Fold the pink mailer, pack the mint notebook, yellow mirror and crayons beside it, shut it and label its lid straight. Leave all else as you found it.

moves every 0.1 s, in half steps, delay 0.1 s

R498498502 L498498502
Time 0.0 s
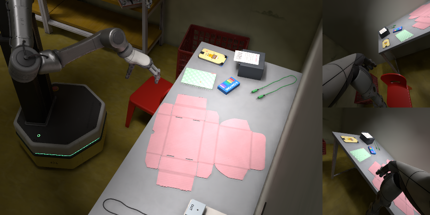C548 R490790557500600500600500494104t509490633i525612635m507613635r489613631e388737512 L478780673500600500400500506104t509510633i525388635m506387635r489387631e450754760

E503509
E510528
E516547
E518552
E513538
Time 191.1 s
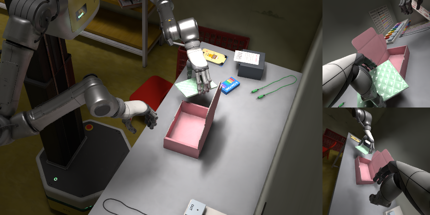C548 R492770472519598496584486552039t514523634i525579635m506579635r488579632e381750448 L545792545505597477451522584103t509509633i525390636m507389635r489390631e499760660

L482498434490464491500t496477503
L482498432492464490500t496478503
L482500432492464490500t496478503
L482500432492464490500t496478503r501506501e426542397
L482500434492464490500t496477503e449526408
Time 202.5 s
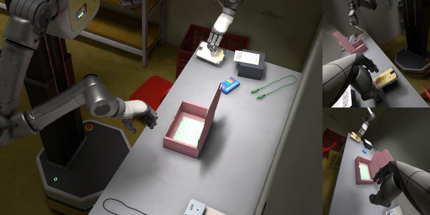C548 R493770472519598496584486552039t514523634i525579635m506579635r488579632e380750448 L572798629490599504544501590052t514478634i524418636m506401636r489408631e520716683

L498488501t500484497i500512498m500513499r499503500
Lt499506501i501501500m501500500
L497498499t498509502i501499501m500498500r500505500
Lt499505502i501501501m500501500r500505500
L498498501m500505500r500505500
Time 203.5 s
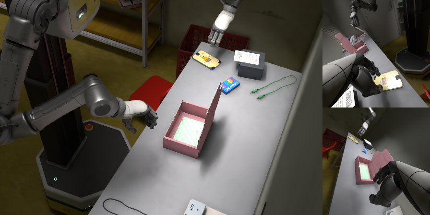C548 R493770472519598496584486552039t514523634i525579635m506579635r488579632e380750448 L572797629490599504544501590030t515470634i525432635m506417635r489422631e520715684

Lt501497500i500505500m500505500r500505500
Lt500497500i500505500m500505500r500505500
Lt501497500i500505500m500505500r500505500
Lt501497500i500505500m500505500r500505500
Lt501496500i500505500m500505500r500505500
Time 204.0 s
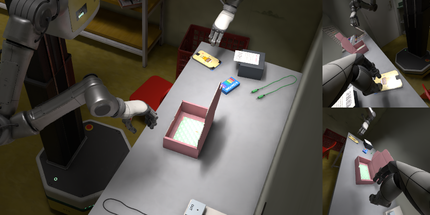C548 R493770472519598496584486552039t514523634i525579635m506579635r488579632e380750448 L572797629490599504544501590017t516466634i525440636m506425635r489430631e520715684

Lt501496500i500505500m500505500r500505500
Lt501496500m500505500r500505500
Lt501496500m500505500r500505500
Lt501496500m500505500r500505500
Lt501496500m500505500r500505500
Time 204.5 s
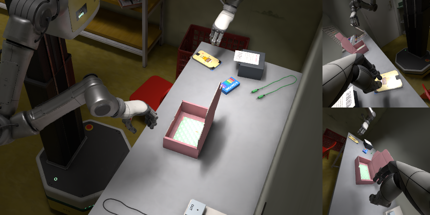C548 R493770472519598496584486552039t514523634i525579635m506579635r488579632e380750448 L572797629490599504544501590004t517460634i525445636m506433635r489438631e520715684

Lt500498500i500499500m500506500r500502500
L495500498500502500500t499506500i500489500m500501500r500495500
L490504495500506500500t498510500i500485501m500495500r500491500
L488506491500510500500t498512500i500485500m500491500r500488500
L488506491500510500500t498511500i500488500m500489500r500490500
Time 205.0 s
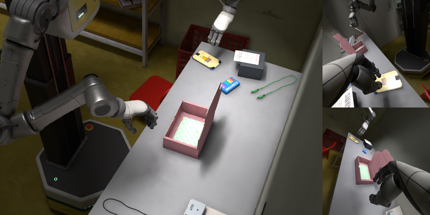C548 R493770472519598496584486552039t514523634i525579635m506579635r488579632e380750448 L571798628490599504548501588019t516467634i525431636m506432635r489431631e520716683

L488506491500510500500t498511500i500490499m500489500r500489500
L486506492500510500500t498511500i500490500m500489500r500489500
L486506492500510500500t498511500i500489500m500489500r500488500
L488506491500510500500t498511500i500489500m500490500r500489500
L488506491500512500500t498511500i500489500m500490500r500489500
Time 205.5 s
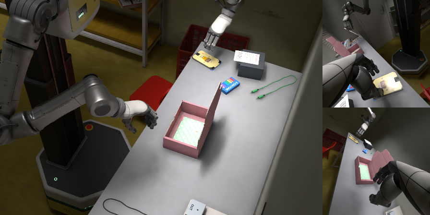C548 R493770472519598496584486552039t514523634i525579635m506579635r488579632e380750448 L569800626490599505556502583054t513484634i525414636m506414635r489413631e521717681

L488506491500510500500t498511500i500489500m500490500r500490500
L486506492500510500500t498510499i500489500m500489500r500489500
L486506492500510500500t498510499i500490500m500489500r500489500
L488506491499510498500t498511500i500490500m500489500r500489500
L489506493499510498500t498510500i499492500m500490500r500491500
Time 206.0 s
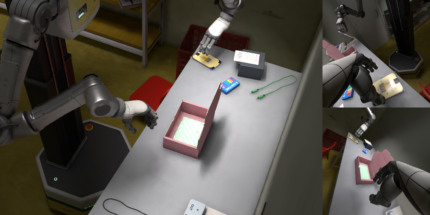C548 R493770472519598496584486552039t514523634i525579635m506579635r488579632e380750448 L566802624491599505563502577089t510502634i525396636m506396636r489395632e521719679

L490504495500508500500i499494500
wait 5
L497498499
hold
hold
L497504499
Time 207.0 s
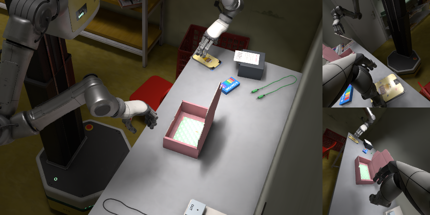C548 R493770472519598496584486552039t514523634i525579635m506579635r488579632e380750448 L565803623491599506566502575101t509507634i524390636m506390636r489390632e521720679

L497526499
L498548501502498499500
L498560501502496499500
L498560501
L496546501
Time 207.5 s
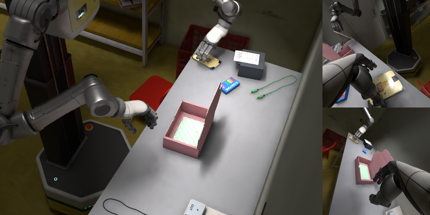C548 R493770472519598496584486552039t514523634i525579635m506579635r488579632e380750448 L565813623490599506565501576101t509507634i524390636m506390636r489390632e521727674

L498528501
L498518501
L498516501e504506488
L498510501e505502490
hold
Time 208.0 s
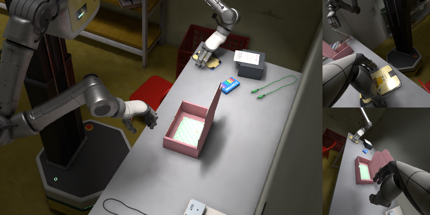C548 R492770472519598496584486552039t514523634i525579635m506579635r488579632e380750448 L565820623491599506564502576101t509507634i524390636m507390635r489390632e521729671

Lt500497501m499501501
Lt500492502i500502501m499503501
Lt500487503i500505502m499505501r500505500
Lt500481503i500508502m499507501
L498508501t500481502i500508502m499508501
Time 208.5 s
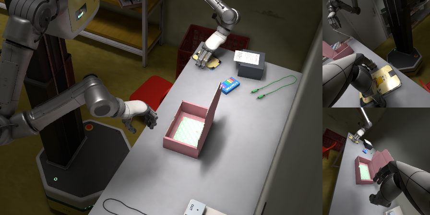C548 R492770472519598496584486552039t514523634i525579635m506579635r488579632e381750448 L565820623491599505565502576093t510501635i524394637m507390635r489393632e521729671

Lt499484501i500505501
Lt499486501
Lt499487500i500503500m499507500
Lt499487500r500501500
Lt499486500i500504501
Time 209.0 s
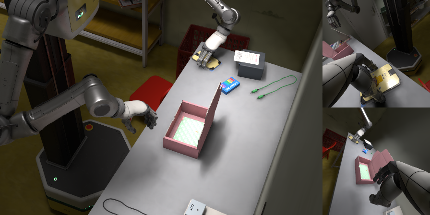C548 R492770472519598496584486552039t514523634i525579635m506579635r488579632e381750448 L565820623492599506565500576082t511495636i525400638m507394635r489395632e522729671

L494504502t499485500i499505501m500506501r500502500
L494500502t499485499
L494496502t499487500i499507501m500504501
L496488499t498488499i500509500r500502500
L497470491t498488499i500510500m500504500
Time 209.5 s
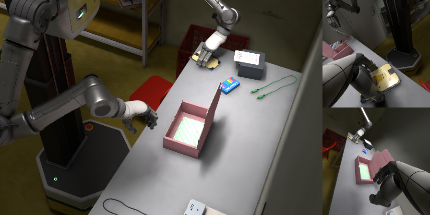C548 R493770472519598496584486552039t514523634i525579635m506579635r488579632e381750448 L565820623491599506565501576078t511492636i524398638m507397635r489397632e521728672

L498454477t498487499r500502500
L500446470t498485499i499510500m500505500r500503500
L500446470t499484499i499511500m500505500r500503500
L500450472t499484499m500506500r500503500
L499456475t499483499i499511500
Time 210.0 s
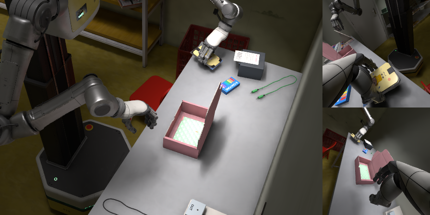C548 R493770472519598496584486552039t514523634i525579635m506579635r488579632e380750448 L565808617491599507565501576077t511493635i525400637m507399635r489400631e523723674

L498468484t499482499
L499482492t499481499i499511501m500506500r500502500
Lt499481499i499512501
L497498499t499481499r500502500
Lt499481498i499512500
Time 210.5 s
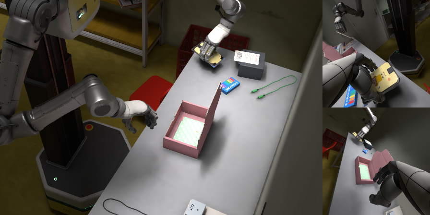C548 R493770472519598496584486552039t514523634i525579635m506579635r488579632e380750448 L566802614491599506565501576077t511493635i525401636m507399635r489400631e524722674

Lt498481498r500502500
L497496497498496501500t498481498e504494499
L489492474498484501500t498481499r500502500
L482486449496470499500t498481499
L477484436496464499500t498481499r500502500
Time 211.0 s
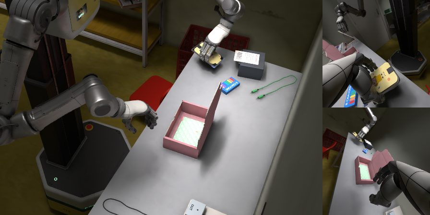C548 R493770472519598496584486552039t514523634i525579635m506579635r488579632e380750448 L564802610490599505558502581077t511493634i525401636m507400635r489401631e523721676

L474484435494462500500t498481499
L474484435494462500500t498481499
L475484437494462500500t498481499r500502500
L477484436494462500500t498481499
L476484434494462500500t498481499e492504507
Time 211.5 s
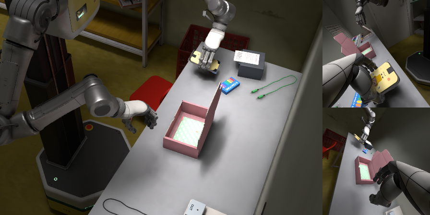C548 R493770472519598496584486552039t514523634i525579635m506579635r488579632e381750448 L558798592489599498528505596077t511493634i525401636m507400635r489402631e519723680

L474484435494462500500t498481499m501506499
L474484435494462500500t498481499
L473486433494462500500t497480499
L473486431494462500500t497480499
L472488429493462498500t497480499
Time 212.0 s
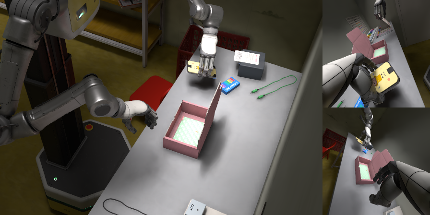C548 R493770472519598496584486552039t514523634i525579635m506579635r488579632e381750448 L553794575491599490493509599077t511494634i525401636m508400635r489402631e517727679

L474490429495462498500t497480499
L475492426495462498500t497480499
L477492425495462498500t497480499
L476494423497462497500t497480499
L476496423496462495500t497480499
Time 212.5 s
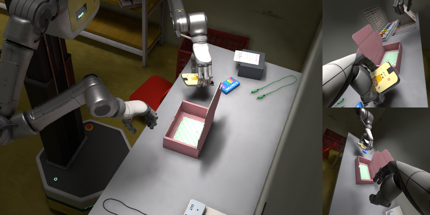C548 R493770472519598496584486552039t514523634i525579635m506579635r488579632e381750448 L547792555495599484460513591077t511494634i525401636m508400635r489402631e508749667

L478498421496460495500t497480499
L478500421499460496500t497480499
L477500419499460496500t497480499
L477498419499462496500t497480499
L478498421499462496500t497480499r501502500
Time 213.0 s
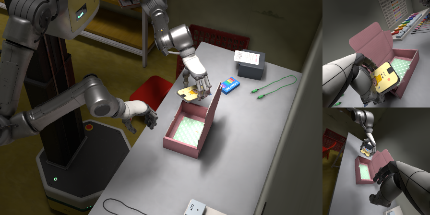C548 R492770472519598496584486552039t514523634i525579635m506579635r488579632e381750448 L542792534503598482432515571077t511494634i525401636m508400635r489402631e495768641

L476498422499462496500t497480499
L476500422499462496500t497480499i499512501e475514396
L476502423499462496500t497480499e503494409
L484512433499468496500t497480499e512486423
L492524448499476498500t497480499m499505499r500502500e498492435
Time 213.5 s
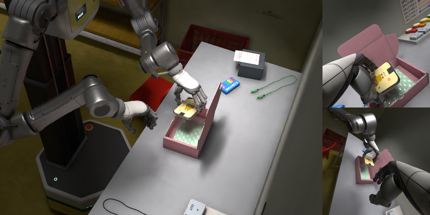C548 R492770472519598496584486552039t514523634i525579635m506579635r488579632e381750448 L537793513511598483412517544077t511494634i525401636m508400635r490402631e491771615

L498546467501484502500t497480499e488498455
L505562483502492506500t497480499e489500476
L509574495503498508500t497480499e493500488
L510574498501500508500t497480499e497500492
L507554502501500508500t497480499
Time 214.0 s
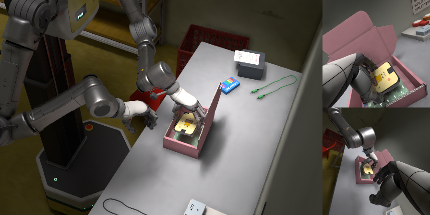C548 R492770472519598496584486552039t514523634i525579635m506579635r488579632e381750448 L538809506509599486407513535077t511494634i525401636m507400634r489402631e488770608

L503532501503500509500t497480499
L501520502504500511500t497480499m500505500
L501516502503502509500t497480499
L501510504502500506500t497480499
Lt497480499
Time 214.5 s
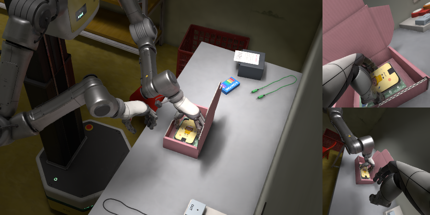C548 R492770472519598496584486552039t514523634i525579635m506579635r488579632e381750448 L539817506500599489407504536077t511494634i525401636m507400634r490401630e489770606

L499500504498500501500t497480499
Lt497480499
L499500503t497480499
Lt497485500i499509501m500504500r500503500
Lt499495500i500503500m500501500r500501500
Lt500501500i500499500m500499500r500499500
L499500503
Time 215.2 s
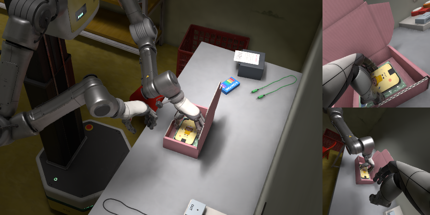C548 R492770472519598496584486552039t514523634i525579635m506579635r488579632e381750448 L539817506500599489407504536078t511495634i525401636m507400634r490400630e489770606

L499494503499502498500i500499500m500499500r500499500
L497462503497502492500t500501500i500499500m500499500r500499500
L495428504495500487500t500503500i500497500m500497500r500497500
L489410506495498485500t499507500i500494500m500495500r500494500e506498511
L484410510495500485500r499495501e508498510
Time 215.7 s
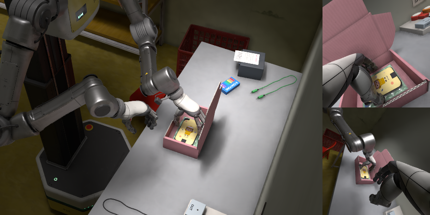C548 R493770472519598496584486552039t514523634i525579635m506579635r488579632e381750448 L538807507506599487407510536085t511497634i525397636m507397634r490397630e490770608

L477418523496502489500t499504500m499498501e504504522
L473434544497504492500i500500499m499500501r499500501e501508538
L490458572499510498500i500501499r500501500e522498571
L513482595503516503500i500501499e536488600
L529496609505520507500e537484612
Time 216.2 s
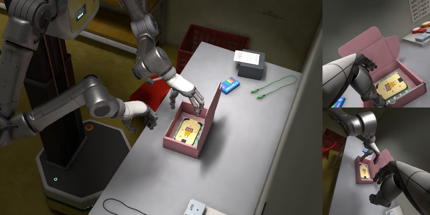C548 R492770472519598496584485552039t514523634i525579635m506579635r488579632e381750448 L535791517512598484410518540093t510503634i525394636m506394635r489394631e493770624

L532498612505520507500e530478617
L532496612503520508500e527470616
L533496607503520508500e525462614
L537498601505518507500e526454606
L546500596505518507500
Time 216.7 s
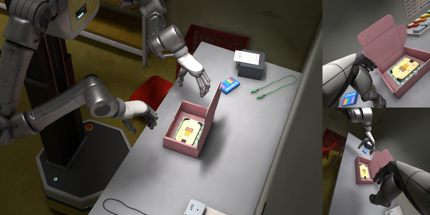C548 R492770472519598496584486552039t514523634i525579635m506579635r488579632e380750448 L543791546504599486418511556093t510503634i525395635m506394635r489394631e500762654

L557504586505516507500
L567506573502514506500
L580506562502514506500
L588508553503514503500
L595512544503512503500
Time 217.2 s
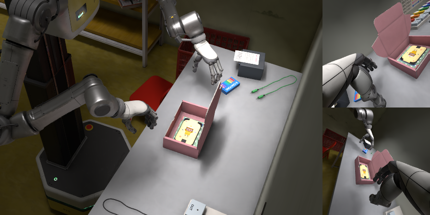C548 R493770472519598496584486552039t514523634i525579635m506579635r488579632e381750448 L561793565496599489427505568093t510503634i525395635m506394635r489394631e509747669

L599514538503510503500
L598512535503508503500
L588510530503508501500
L559504521500506500500
L528500511
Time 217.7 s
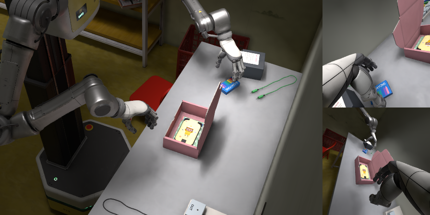C548 R493770472519598496584486552039t514523634i525579635m506579635r488579632e380750448 L585796574493599492433501574093t510503634i525395635m506394635r489394631e520735667

L506500504
hold
hold
L498498501
L498504501i500502500m500502500r500502500
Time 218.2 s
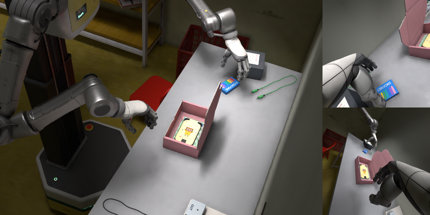C548 R492770472519598496584486552039t514523634i525579635m506579635r488579632e380750448 L587797575493599492434501575093t510503634i525395635m506394635r489394631e520735667

L499534503t501497500i500505500m500505500r500506500
L499566504500498500500t501493500i500505500m500508500
L499580504500496500500t501491500i500505500m500505500r500506500
L499578504500496500500t500498500i500505500m500505500r500505500
L499558504t500498500
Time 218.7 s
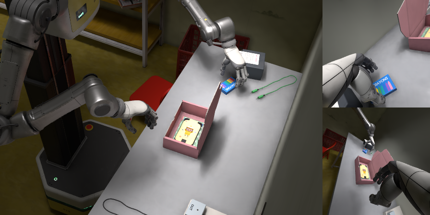C548 R493770472519598496584486552039t514523634i525579635m506579635r488579632e380750448 L588812576492599492432501574077t511495634i525402635m506402635r489402631e517742662

L497534503501498497500t500498500m500501500
L496520501t500490500i500505501m500502500
L497518503t500501500i500501500m500501500
Lt499500500i500501500
L498502501t500503500i500498500
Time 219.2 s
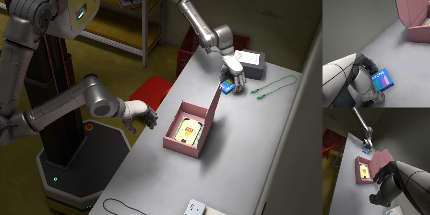C548 R492770472519598496584486552039t514523634i525579635m506579635r488579632e380750448 L588819576493599492432501573072t511493634i525406636m506405635r489404631e516745660

Lt500501499
Li500499500
L498498501i500501500m500502500r500502500
Lt500497500i500503500m500505500r500505500
Lt501494501i500504500r500505500
Li500504500m500505500r500505500
Lt501496500i500504500m500505500r500505500
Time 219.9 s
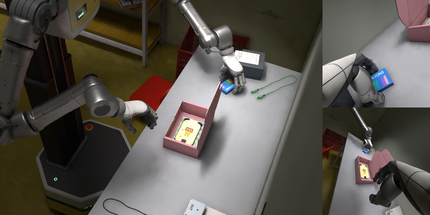C548 R493770472519598496584486552039t514523634i525579635m506579635r488579632e380750448 L588819576493599492432501573065t512490634i525408636m506409635r489409631e515745660

Lt500497500i500504500m500505500r500505500
Lt501497500i500504500m500505500r500505500
Lt501496500i500505500m500505500r500505500
Li500505500m500505500r500505500
Lt500501500i500505500m500501500r500505500
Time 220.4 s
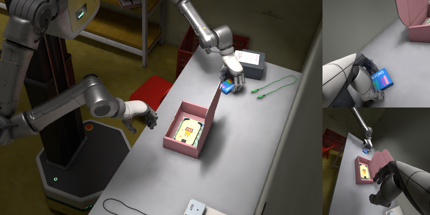C548 R493770472519598496584486552039t514523634i525579635m506579635r488579632e380750448 L588819576493599492432501573054t513485634i525415636m506416636r489416631e516745660

Li500506500r499500500
Li500506500r500499500
Lt500495499i500502499m500502499r500501500
Lt501487499i500504499m500504499r500501500
Lt502481498i499507498m500505499r500502500
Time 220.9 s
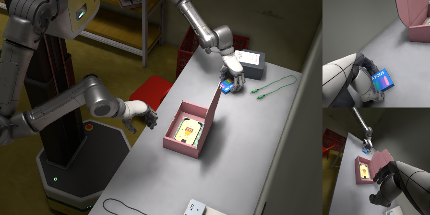C548 R493770472519598496584486552039t514523634i525579635m506579635r488579632e380750448 L588819576493599492432501573052t512487634i525419636m506418635r489418631e516745660

Lt501481497i499509498r500503500
Lt501481497i499511498m500506499
Lt501482498
Lt501482498
Lt501482498
Lt501481498r500503499
L498496501t501481498
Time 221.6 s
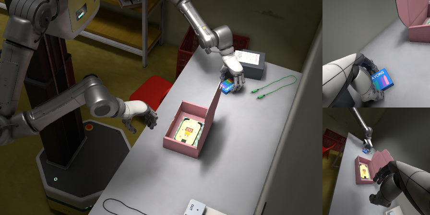C548 R493770472519598496584486552039t514523634i525579635m506579635r488579632e380750448 L588819576493599492432501573050t513485634i525419635m506419635r489418632e516745660

L498490501t501481498
L498480501t501481497
L498460501t501481497
L498442501t501481497e515472518
L499434503t501481497
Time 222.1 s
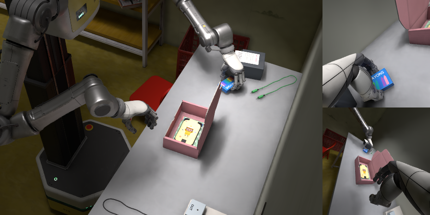C548 R493770472519598496584486552039t514523634i525579635m506579635r488579632e380750448 L588813576493599492432501573050t513485634i525419635m506419635r489419631e517742663

L499434503t501481497
L498438501t501481497
L500444500t501481498
L498462501t501481498
L498478501t501481497
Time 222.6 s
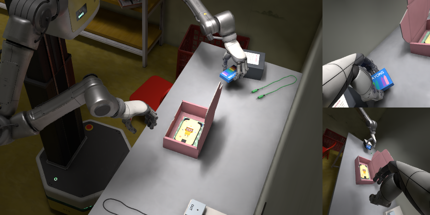C548 R493770472519598496584486552039t514523634i525579635m506579635r488579632e380750448 L588798576494599492431501573050t513485634i525419635m506419635r489419631e519736667

Lt501481497
Lt501481497
Lt501481497
Lt501481497
L491496499t501481497
L453492487497496497500t500481497
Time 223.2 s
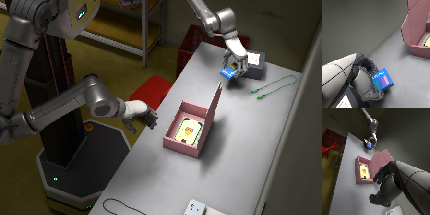C548 R493770472519598496584486552039t514523634i525579635m506579635r488579632e380750448 L588797576493599492432501573050t513485634i525419635m506419635r489419631e519735667

L412488475494492496500t500481498
L388488468494488494500t500481498
L387486464494488494500t500481497
L398488459494488494500t500481497
L409490448495488493500t500481497
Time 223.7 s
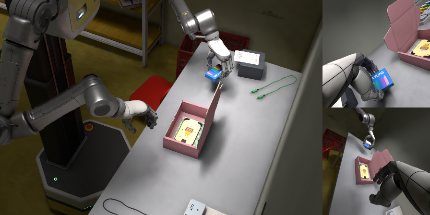C548 R492770472519598496584486552039t514523634i525579635m506579635r488579632e380750448 L565794568499599487426508567050t513485634i525419635m506419635r489419631e505749670

L419492436496486495500t500481497
L430494425496486495500t500481497
L445496414496486495500t500481497
L454498404497484497500t500481497e484548397
L464498396499482496500t500481497e491538386
